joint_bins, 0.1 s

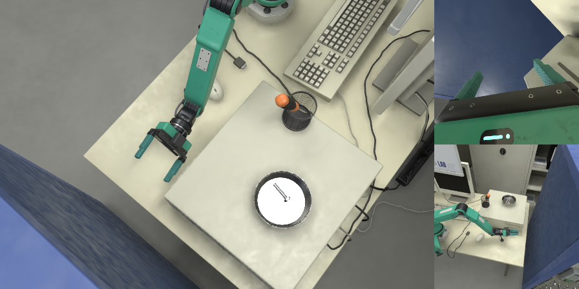R joints 36 57 91 -63 -45, 588 -420 124, 81 -58 9, 46 54 -71, 110. Camera 903 -245 1289, -30 1 -96, 10 99 -2

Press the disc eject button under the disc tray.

128 128 128 128 128 255
